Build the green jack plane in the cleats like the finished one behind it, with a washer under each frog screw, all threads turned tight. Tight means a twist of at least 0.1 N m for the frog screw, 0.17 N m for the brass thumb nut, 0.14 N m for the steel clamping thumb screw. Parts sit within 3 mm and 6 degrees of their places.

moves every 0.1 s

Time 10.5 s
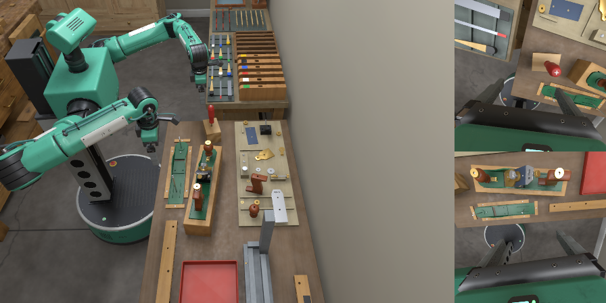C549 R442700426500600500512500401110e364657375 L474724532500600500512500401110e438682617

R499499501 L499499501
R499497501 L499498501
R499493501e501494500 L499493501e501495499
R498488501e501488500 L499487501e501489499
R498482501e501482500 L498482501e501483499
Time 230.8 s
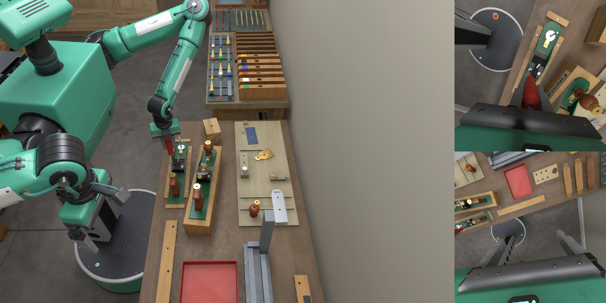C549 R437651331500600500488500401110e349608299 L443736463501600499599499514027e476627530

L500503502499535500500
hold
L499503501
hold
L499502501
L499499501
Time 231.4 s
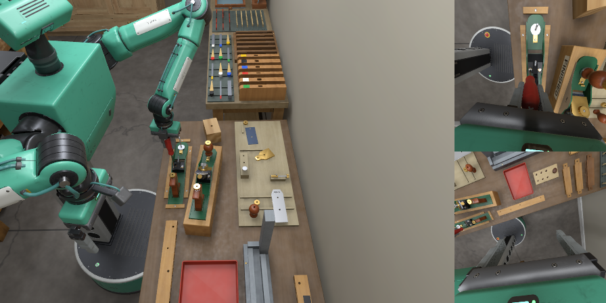C549 R437651331500600500488500401110e349608299 L443736463500600498599499484027e475625529

L499496501500497500500
L499495501500477500500
L498496501500455500500
L498497501500444500500
L498499501500443500500
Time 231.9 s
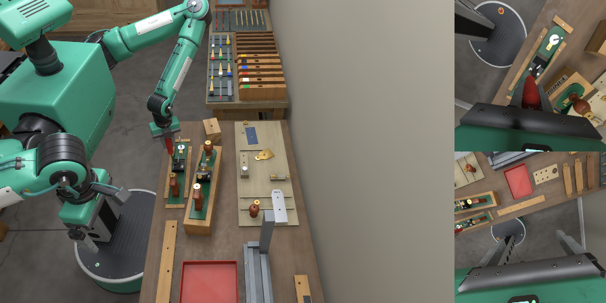C549 R437651331500600500488500401110e349608299 L443735463501600499588500548027e476628533

L499500500500442500500e503513507
L499500500500443500500
L499499500500443500500
L498499500499443500500
L499499501499443500500e500513505
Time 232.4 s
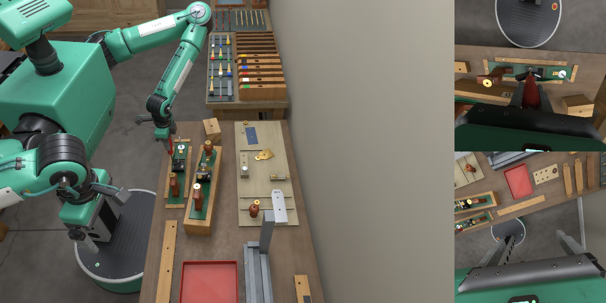C549 R437651331500600500488500401110e349608299 L443735462502600499500501600027e477636536

L500500501500443500500
L499500500500442501500
L499499500500443500500
L500499501500443500500e500512505
L500499500499442500500
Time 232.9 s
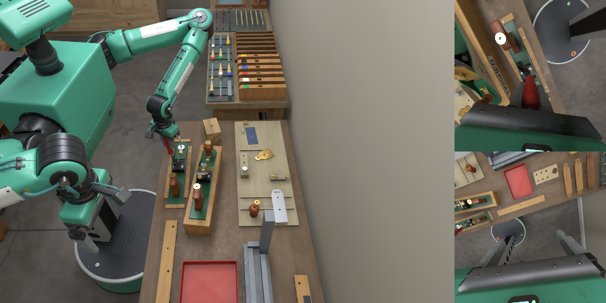C549 R437651331500600500488500401110e349608299 L443735462501600501412501547027e477643539

L500500501499443500500
L500500501500442501500e499513507
L500500501500443501500
L500499501500442500500
L499499501500443500500e499511507
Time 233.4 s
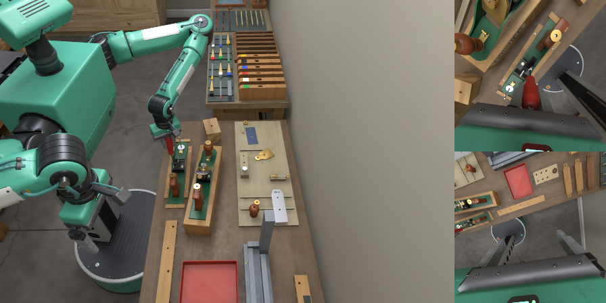C549 R437651331500600500488500401110e349608299 L444735462500600501417500444027e476651543

L499499501499443500500
L500500502499443500500
L499500502499442501500e496515508
L499499502500443501500
L499499502500443500500
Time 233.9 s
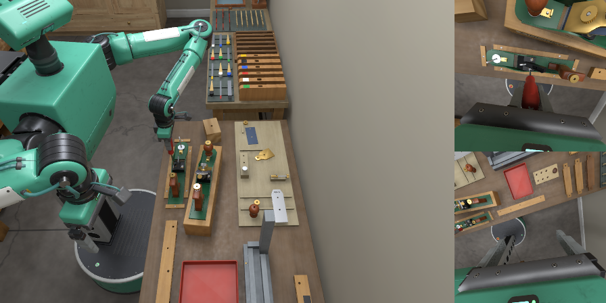C549 R437651331500600500488500401110e349608299 L444735462499600499509499400027e475658547

L499499502500442500500e497512506
L499500501499446500500
L499500501499466500500
hold
hold
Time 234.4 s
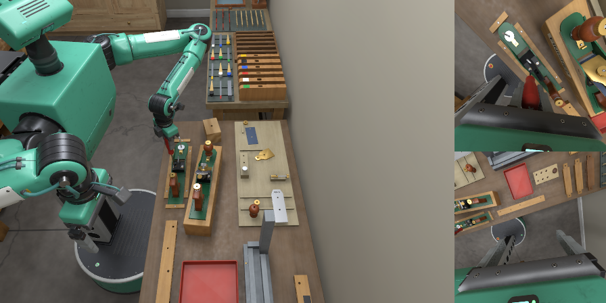C549 R437651331500600500488500401110e349608299 L444735463500600498566499425027e474663550

L499500501500500500500
hold
L499499501
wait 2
L499500501
L499501501
L499503501
L499504501500504500500
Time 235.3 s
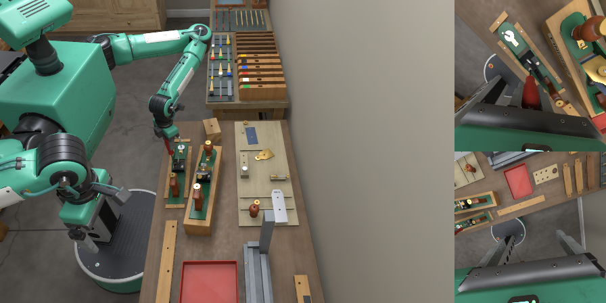C549 R437651331500600500488500401110e349608299 L443736463500600498566499425027e474664550

L499503501500523500500e502493497
L500502500500544500500
L500502499500555499500
L500502500500557499500e504485493
L500502500499557500500
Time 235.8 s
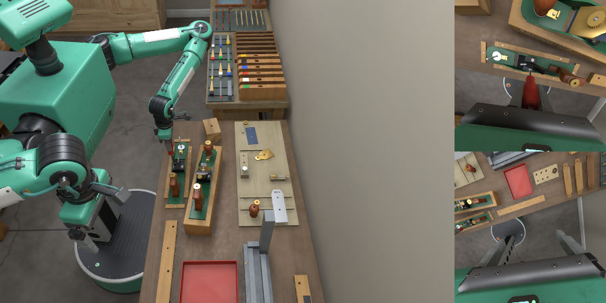C549 R437651331500600500488500401110e349608300 L444736462499600500496500400027e475658546

L499502500499557499500
L499502500499557499500e503486492
L499502500499557499500
L499502500500557500500
L499502500500556499500
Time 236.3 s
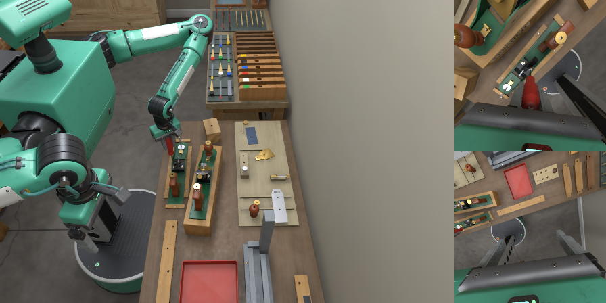C549 R436651331500600500488500401110e349608299 L443736462500600501411500455027e477650542

L499502500499557500500e501486493
L498502501499557500500
L498502501499557499500
L498502501499558499500e501486493
L499503501499556500500
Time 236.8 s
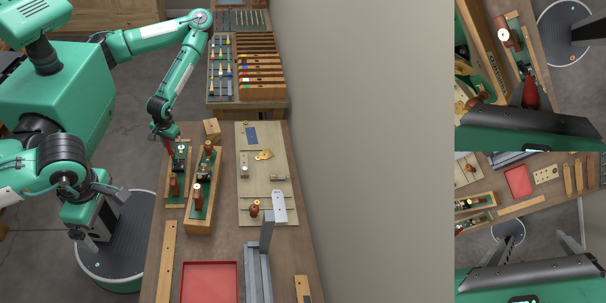C549 R436651331500600500488500401110e349608299 L443736462501600501417501556027e477642538

L499503501500556500500
L499503501500557500500
L499503502499557500500e499485494
L499503502499556500500
L499503502499557499500
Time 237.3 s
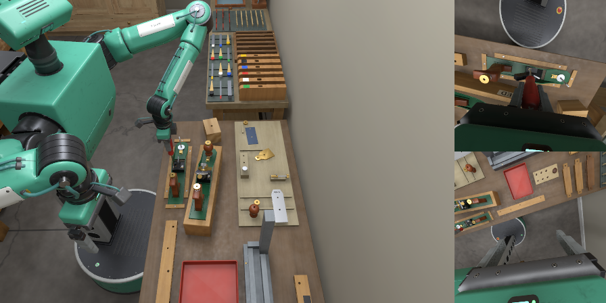C549 R436651331500600500488500401110e349608299 L443736462502600500509500600027e477633534

L499503502500557499500
L500503502500556500500
L500503501500556500500
L500503501499557500500e499498498
L500503501499557500500e500502501
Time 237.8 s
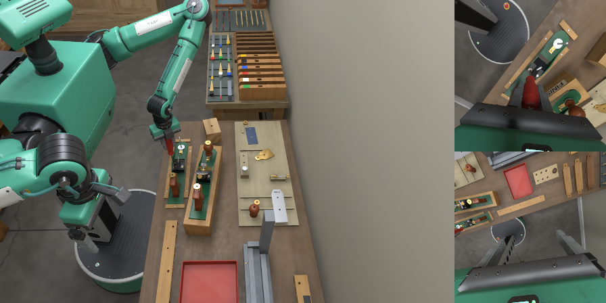C549 R437651331500600500488500401110e349608299 L443736463501600499591499541027e476627530

L500503502499553500500
L499503501499533500500
hold
L499503501500502500500
hold
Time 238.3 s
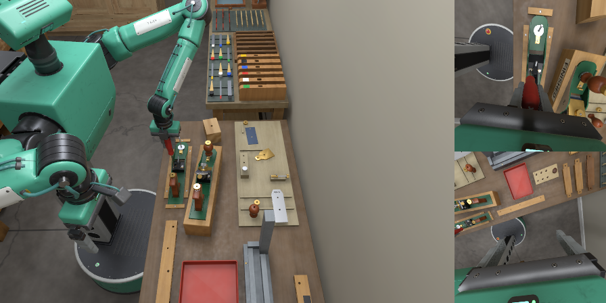C549 R437651331500600500488500401110e349608299 L443736463501600499600499492027e476625529

L499503501499500500500
hold
hold
L499500501
L499497501499496500500
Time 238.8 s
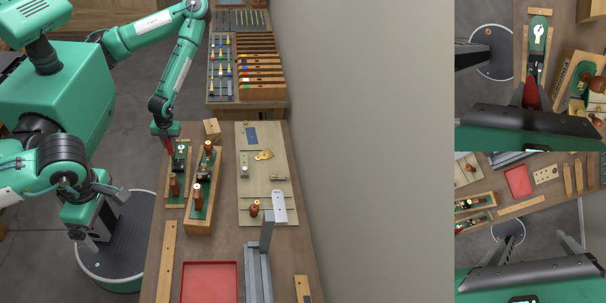C549 R437651331500600500488500401110e349608299 L443736463500600498600499492027e476625530

L499495501499476500500
L498495501500455500500
L498497501500446500500
L498499501500444500500e502512506
L499500500500444500500
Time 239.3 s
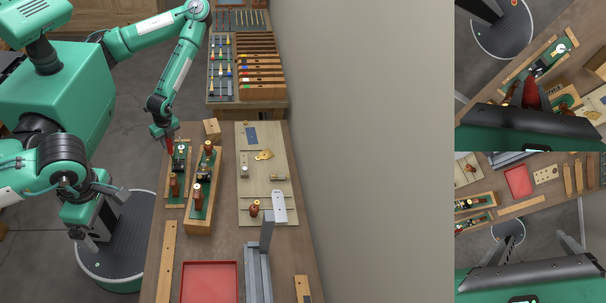C549 R437651331500600500488500401110e349608299 L443735463502600499570500571027e476630534

L499499500500444500500
L499499500500444500500
L499500500499444500500e501514505
L499500500499444500500
L499499500500443501500
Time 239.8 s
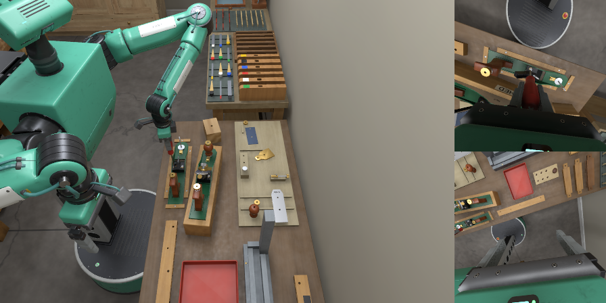C549 R437651331500600500488500401110e349608299 L443735462502600500473501596027e477638537

L499499501500443501500e500513505
L500500501500444500500
L500500501500444500500
L500499500499443500500
L500499501499443500500e499512507
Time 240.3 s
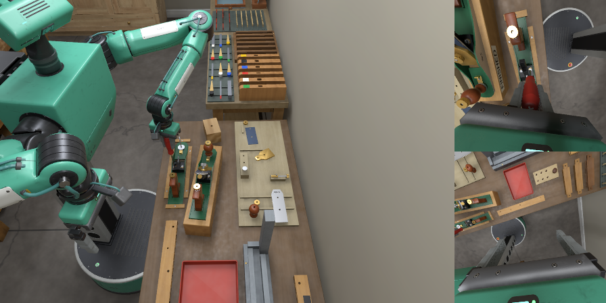C549 R437651331500600500488500401110e349608300 L443735462501600500403501523027e477646541

L500500501500444501500
L500500501500444501500
L500499501500443500500e498514506
L500499501500444500500
L499499502500443500500e498513506
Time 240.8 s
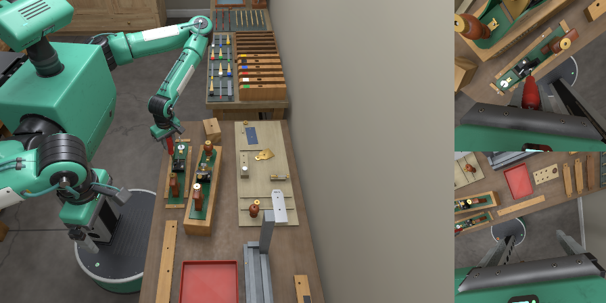C549 R437651331500600500488500401110e349609300 L444735462500600501432500426027e476653544

L499499502499443500500e498511507
L499500502499444500500
L499500501499444501500
L499499501500444501500e497513505
L500499502500444500500
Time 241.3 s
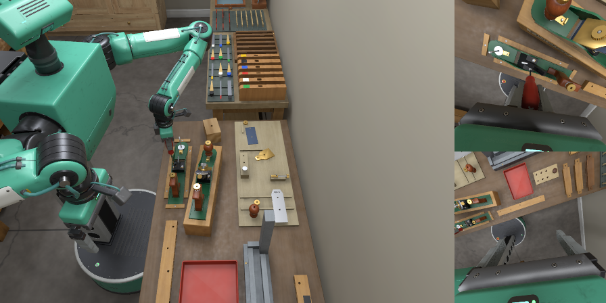C549 R437651331500600500488500401110e349608299 L444735462499600499531500405027e475660548

L499500502500448500500e497511504
L499500502499467500500
L499500501499488500500
L499500501500498500500
hold
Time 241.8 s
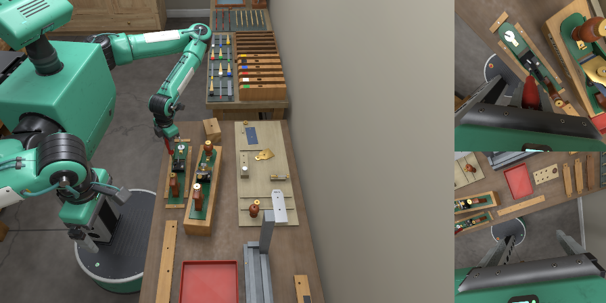C549 R437651331500600500488500401110e349608299 L444735463500600499566499425027e474663550

hold
L499500501
L499501502
L499503502
L499504501500504500500
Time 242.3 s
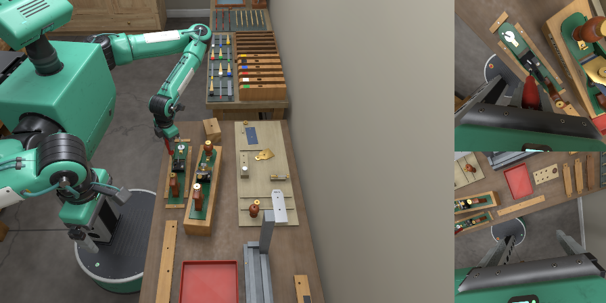C549 R437651331500600500488500401110e349608299 L444736463499600499565499424027e474664550

L499503500500523499500
L499501499500544499500e504489495
L500502499500555500500
L500502499500557500500e504485492
L499502500499556500500
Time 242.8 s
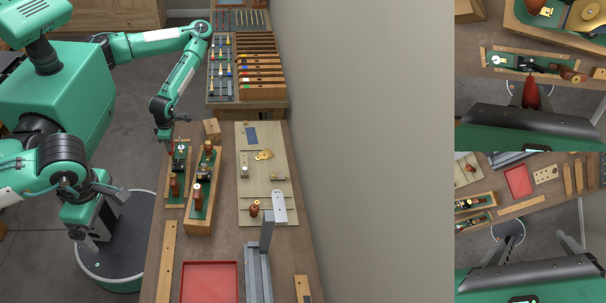C549 R437651331500600500488500401110e349608299 L444736462499600500485500401027e475658546

L499502500499557500500
L498502500499557499500e503486494
L498502500499557499500
L498502500500557500500
L499502500500556500500e502488492
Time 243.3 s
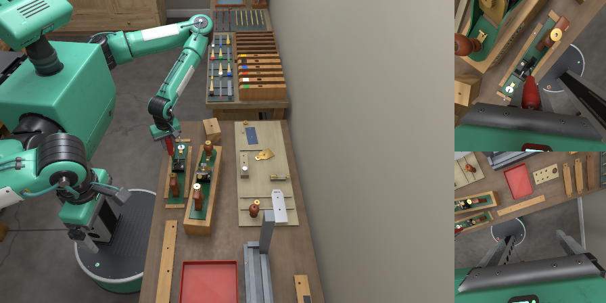C549 R437651331500600500488500401110e349608300 L443736462500600501407501464027e477651542

L498502501499557500500
L498502501499557500500e501486493
L498502501499558499500
L498502501500558500500
L499502501500557500500e500488492
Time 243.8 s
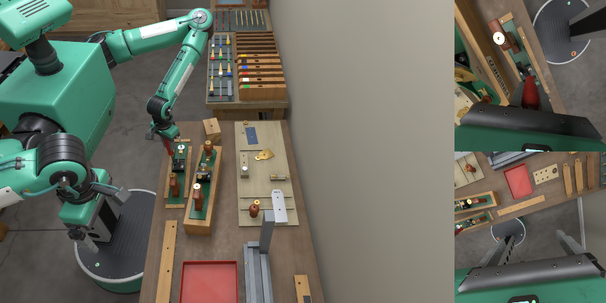C549 R437651331500600500488500401110e349608299 L443736462501600501424500564027e477643538

L499502502500556500500
L499502502499557500500e499485493
L499502502499558499500
L499502502500557499500
L499502502500557499500
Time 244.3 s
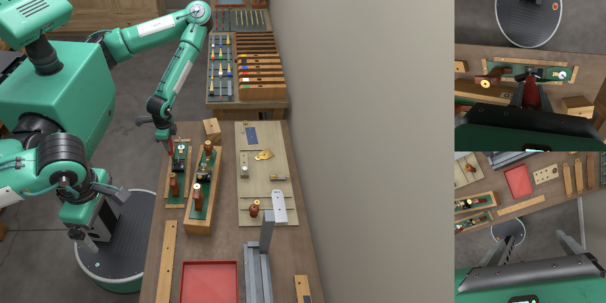C549 R436651331500600500488500401110e349608299 L443736462502600500519500598027e477634534

L500502502500556500500e498485490
L500502502500557500500
L500502501500557499500
L499502501499557499500e500499499
L500502501499557500500e500503503
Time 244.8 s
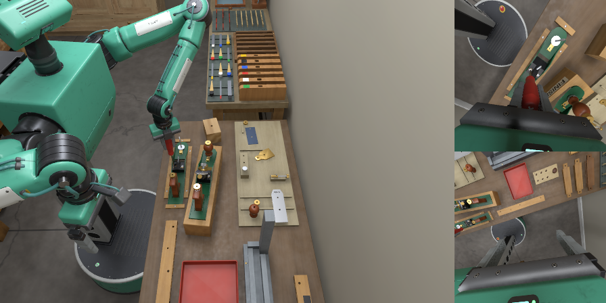C549 R436651331500600500488500401110e349608299 L443736463501600499595499532027e476627530

L500502501499554500500
L500502501499534500500
hold
hold
hold
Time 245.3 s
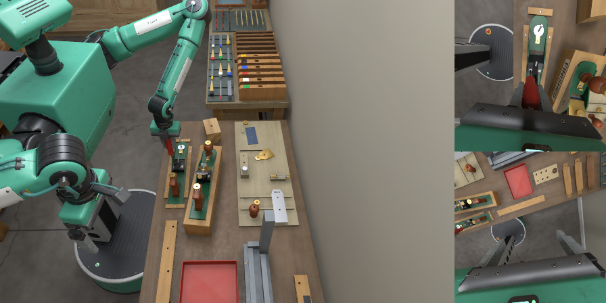C549 R437651331500600500488500401110e349608299 L443736463500600499600500492027e476626530

L499499501
L499497501499496500500
L498495501500477500500
L498496501500456500500
L498498501500446500500
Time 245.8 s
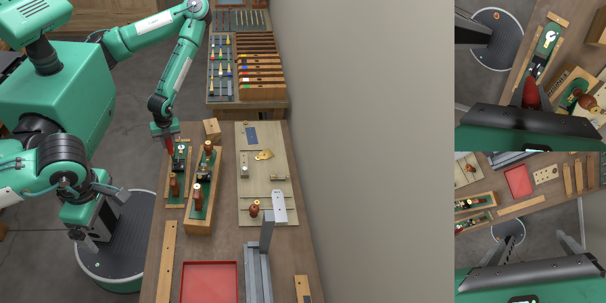C549 R437651331500600500488500401110e349608299 L443735463501600498593500536027e476627532

L499499501500444500500
L499499500500444500500e502513506
L499499500500443500500
L498499500500443500500
L499499500499443500500e501512506
